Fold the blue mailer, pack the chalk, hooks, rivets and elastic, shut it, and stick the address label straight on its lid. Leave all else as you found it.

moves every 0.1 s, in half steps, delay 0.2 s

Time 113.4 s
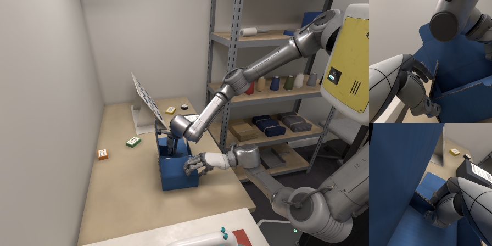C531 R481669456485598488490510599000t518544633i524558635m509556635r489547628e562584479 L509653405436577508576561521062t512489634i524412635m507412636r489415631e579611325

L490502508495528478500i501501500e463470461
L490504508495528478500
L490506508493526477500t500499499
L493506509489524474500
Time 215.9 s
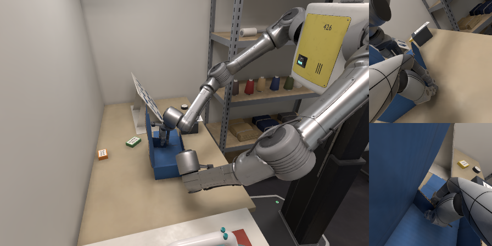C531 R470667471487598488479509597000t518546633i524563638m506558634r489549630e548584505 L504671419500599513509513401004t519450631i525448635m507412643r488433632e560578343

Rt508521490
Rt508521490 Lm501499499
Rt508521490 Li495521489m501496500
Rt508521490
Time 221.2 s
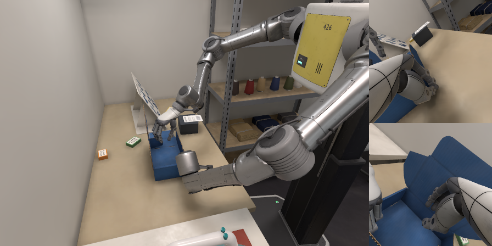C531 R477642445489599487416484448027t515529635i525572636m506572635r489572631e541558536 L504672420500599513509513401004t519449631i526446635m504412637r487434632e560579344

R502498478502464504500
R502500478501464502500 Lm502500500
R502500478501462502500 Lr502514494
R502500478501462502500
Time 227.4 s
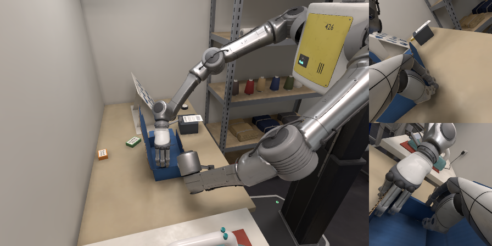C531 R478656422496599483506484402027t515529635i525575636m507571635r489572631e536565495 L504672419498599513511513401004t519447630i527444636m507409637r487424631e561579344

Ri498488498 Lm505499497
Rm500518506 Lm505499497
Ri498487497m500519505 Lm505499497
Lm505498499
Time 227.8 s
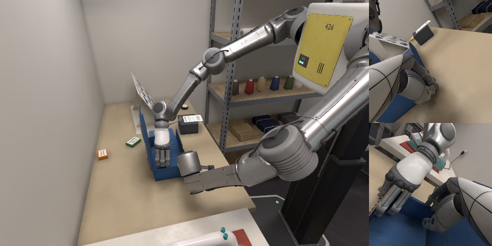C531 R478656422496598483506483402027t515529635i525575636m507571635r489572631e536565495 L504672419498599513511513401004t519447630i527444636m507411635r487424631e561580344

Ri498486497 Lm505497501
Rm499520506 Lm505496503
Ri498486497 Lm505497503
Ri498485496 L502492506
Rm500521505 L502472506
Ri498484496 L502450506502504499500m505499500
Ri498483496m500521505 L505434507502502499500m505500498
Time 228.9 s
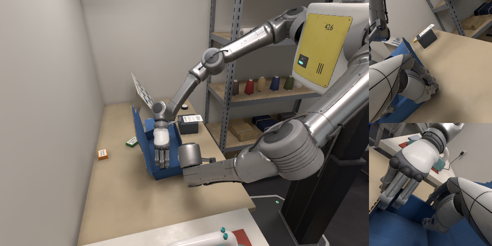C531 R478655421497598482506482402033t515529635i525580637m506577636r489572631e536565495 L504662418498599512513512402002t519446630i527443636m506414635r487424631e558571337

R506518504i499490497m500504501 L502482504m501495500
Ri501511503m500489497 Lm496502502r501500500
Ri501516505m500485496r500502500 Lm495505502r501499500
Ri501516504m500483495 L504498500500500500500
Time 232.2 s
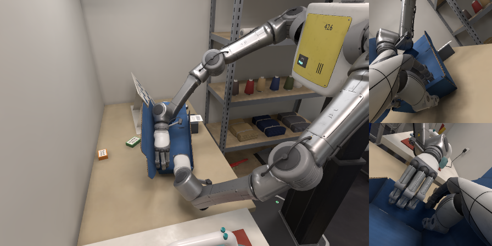C531 R478658422496599485506486401027t515529635i524567634m511579637r489572631e536566494 L498665421489585552512553416027t515471634i525428636m507428635r488427631e572594347

Lt501496500i500504500m500505500r500505500
Lt501496500i500505500m500505500r500505500
Lt501496500i500505500m500505500r500505500
Lt501496500i500505500m500505500r500505500
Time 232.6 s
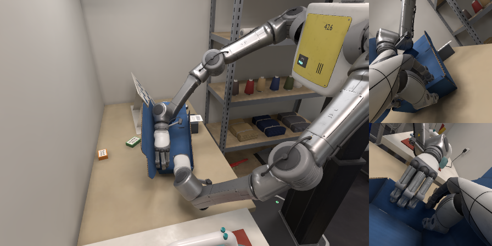C531 R478658422496599485506486401027t515529635i524567634m511579637r489573631e536566494 L498665421489585552512553416015t516466634i525436636m507434635r488434631e572594347

Ri501538502 Lt500501500i499505500m500505500r500505500
Li499501500m500505500r500501500
Lt501490497i499505498m500502499r500502499
Lt503473490i498512494m500505496r500504498
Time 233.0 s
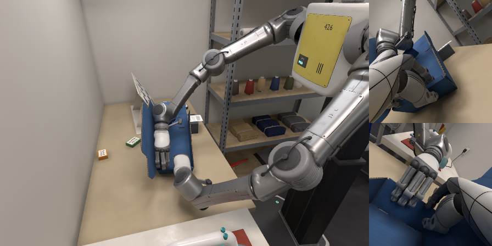C531 R478658422496599485506486401027t515529635i524567634m511579637r489573631e536566494 L498665421489585552512553416008t516464635i525441636m507439636r488439632e572593347

Lt505461482i496520490m499509494r501506498
Lt505460479i495522489m499511494r501507497
Ri502538502 Lt505461479
Lt505461479r500507497
Lt505461480
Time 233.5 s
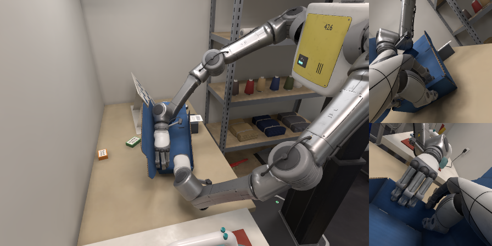C531 R478658422496599485506485401027t515529635i524567634m511578637r489573631e536566494 L497665421489585552512553416003t517461634i526442635m507440635r489439632e572594348

Lt505461480
Lt505461480
Lt505461480
Lt505461480
Lt505461480
Lt505461480
Ri502538502 Lt505461480
R507506506 Lt505461480
R507494506 Lt505461480
R506484504m494466483 Lt505461480
R507474501 Lt505462480
R506466500i504537502 L504500494t505462480
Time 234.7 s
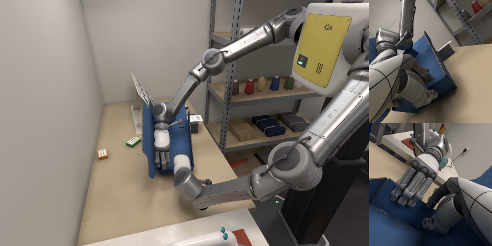C531 R478658423496599486506486401028t515529635i524567634m512579637r489573631e536565495 L498665421489585552512553416003t517461634i526442635m507440635r489439632e572594347

R503466501i503537501 L505502487497496499500t505462480m499512494
R503476501i502500500m499499500 L503500481493492499500t504463481
R501486497500498500500i499475500m500521512 L502498480490492497500t504463481i494524488
R500492494503498501500i499474500m501523512 L502496480486490497500t504463481
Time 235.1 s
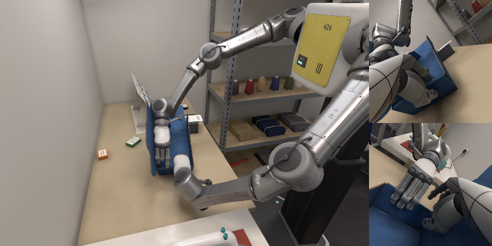C531 R479653423496599487506487401029t515529635i526602636m505547622r489573631e533559499 L497665419489585551513552416003t517460633i526441636m507440635r489439632e573593346

R499494492503498501500i499484499m501514506 L501494482480490498500t504463481
R501492491503496501500i499493499m501506502 L500494489474492495500t504463481
R500492494 L498494496470494495500t504463481i495525487
R500492496502498499500 L497496503470496495500t504463481
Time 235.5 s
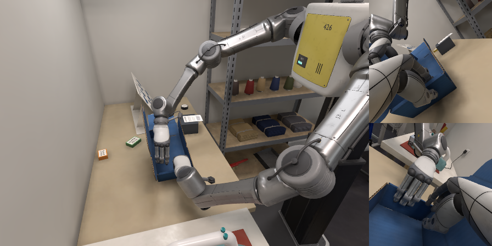C531 R478651421496599488507488401027t515529635i525575636m506570635r489573631e532557497 L497665415487591540520542411003t517460633i525441636m506440635r489440631e573589338

R502494495504496498500 L497496508469498493500t504463481
R500492494 L497496510469498493500t504463481
R500492494503498501500 L498498512472498496500t504463481
R501492493503496501500 L499500513477500496500t504463481
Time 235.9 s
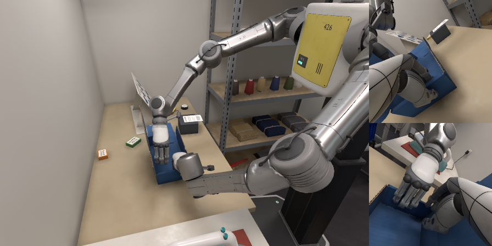C531 R478650420496599489509490401027t515529635i525572636m506572635r489573631e532556494 L497664414489597521524523406003t517460633i525441636m506440635r489440631e564577335

R501492493503496501500 L501500513483502496500t504463481
R501494497 L502502510490502497500t504463481
Lt504462481
Lt504462481i495524488m500510495
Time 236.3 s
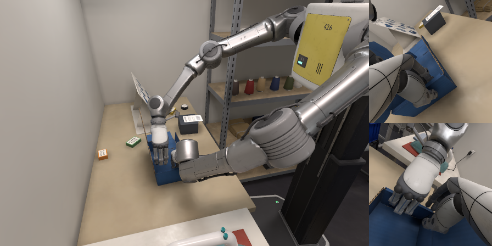C531 R477648418496600492513492401027t515529635i525572636m506572635r489573631e532556491 L496664415493600500526502403003t517460634i525441636m506441635r489441631e553565341

Lt504462481
Lt504462481m499510495
Lt504462481
Lt504462481
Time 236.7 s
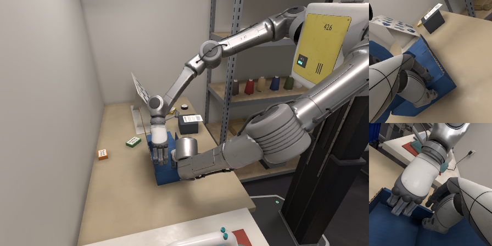C531 R477648418496600492513492401027t515529635i525572636m506572635r489573631e532556490 L496664415493600499526500403003t517461634i525442636m507441635r489441631e552564342

R504496505 Lt504462481
Lt504462481
Lt504462481
Lt503462481
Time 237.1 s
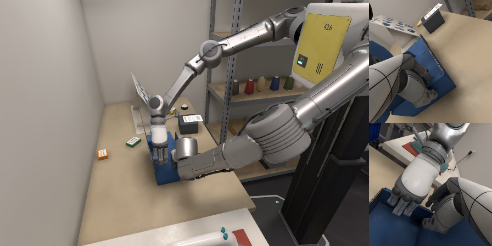C531 R477648418496600492513493401027t515529635i525572636m506572635r489573631e532555491 L496664415493600499526500403003t517461634i525442636m506441635r489441631e552564342

Lt503462481
R503500503 Lt503462481
R506508498502498499500 Lt503462481
R508516494 Lt503462481
R510520492503496501500 Lt503462481
R506518493 Lt503462481
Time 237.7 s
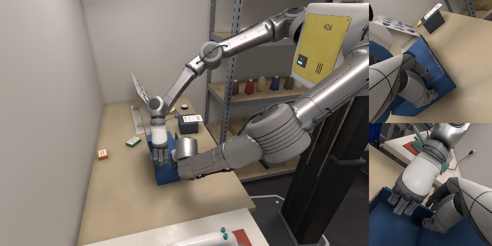C531 R477650417497600493514493401027t515529635i525572636m506572635r489573631e533557489 L496664415493600498526500403003t517461634i525442636m506441635r489441631e552564342

R507518497 Lt503462481
R507514501 Lt503462481
R505510502500500500500 L502502506496500500500t503462481
R504508505 L502504506490500497500t503462481
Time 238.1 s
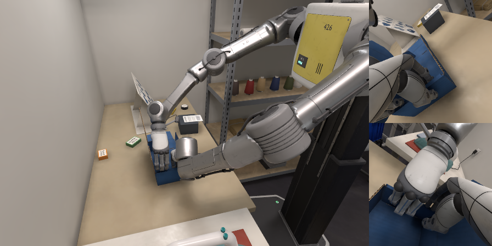C531 R478654416497600494515494401027t515529635i525572636m506572635r489573631e536563484 L496664415493600499526500403003t517461634i525442636m506441635r489441631e552564342

R504512505 L503506507490502497500t503462481
R505516507i500501500 L503506507490502497500t503462481
R507520506 L502506506490500496500t503462480r500504499
R507522506 L502508506490500496500t503461480
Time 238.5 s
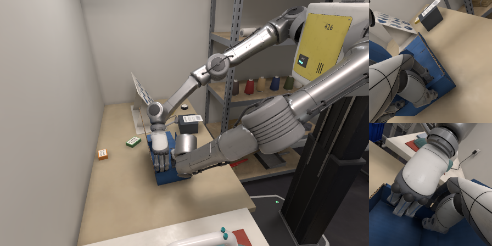C531 R478655415498600492515493401026t515529635i525571635m506572635r489573631e539568480 L496664416494600493526494403003t517461634i525442635m506442635r489442631e549561345

Lt503461480
R507520506i500502502m500502501 Lt503461480m500509496
Lt503461480
Ri499503502 Lt503461480
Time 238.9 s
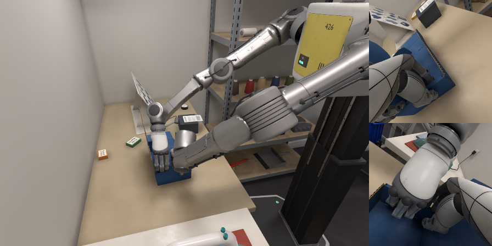C531 R478655415498600491515492401026t515529635i525571634m506571635r489573631e542572477 L496664416496599487526489404003t517462634i525442635m506442634r489442631e546557349

R509520505m501502501 Lt503461480
R512516504504498500500 Lt503461480m499508496
R510506504i499504502m501503501e498500505 Lt503461480
R505496507505500502500m500503501e495492519 L505506502502502499500t502461480
R503486507503502503500i501505502e483484533 L506502500509502501500t502461480
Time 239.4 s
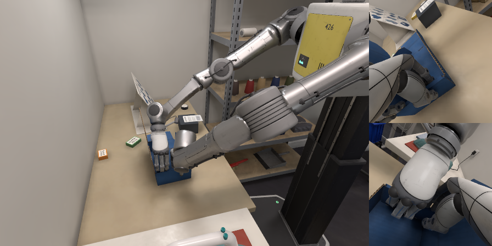C531 R478655415498600492515492401025t515529635i525571635m507571635r489573631e542571477 L496664416496599487526489404003t517462634i525442635m507442634r489443631e546557349

R507466512m500501500e469458562 L510500498514500503500t502461480
R514436524i501499500m500499500 L512498497515500505500t502461480
R520420537i500497499 L511496500510500504500t502461480r500504498
R522418543 L507496501505500502500t502461480
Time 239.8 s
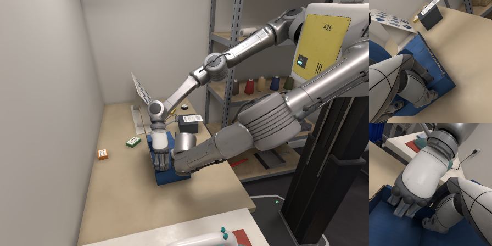C531 R478654416497600493515494401029t515529635i524575637m507574636r489573631e537566487 L496664416496600492526493404003t517462634i525442635m506442634r489442631e548560345

R518438534i500499499 Lt502461480r500505498
R509468516 Lt502461480
L503500501t502461480
Lt502461480
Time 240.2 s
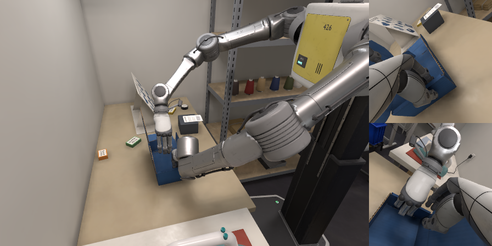C531 R481637424496600494515494401027t515529635i525572636m507573636r489573631e530549506 L497664415494600498526499403003t517461634i525442635m506442635r489442631e551562341

Lt502461480
Lt502461480
Lt502461480
Re497492486 Lt502461480
